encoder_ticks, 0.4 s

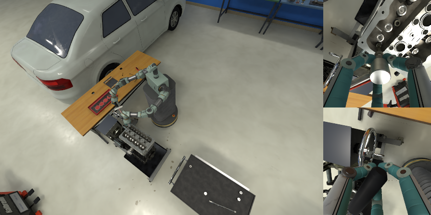R joints 74 29 -55 82 107 -131 -88, 632 -213 945, 25 -2 -97, -97 5 -25, 5, tips 0 -10 146, 9 5 147, -9 6 147. L joints 98 25 -93 67 121 -106 -21, 655 197 972, 16 5 -99, 9 99 6, 15, tips 0 21 146, 12 -5 145, -12 -6 145. Torso joints 322. Base. Camera 627 1046 2515, -25 -43 -87, -78 62 -9
2895,2376,1418,2983,3271,556,1051,5,0,-10,146,9,5,147,-9,6,147,3161,2338,987,2807,3428,845,1812,15,0,21,146,12,-5,145,-12,-6,145,322,0,0,2048

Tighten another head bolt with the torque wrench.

2883,2372,1425,2978,3252,567,1039,1,0,-8,145,9,5,146,-8,2,146,3156,2336,976,2805,3419,863,1802,27,1,-14,123,-17,22,114,16,13,121,324,0,0,2048
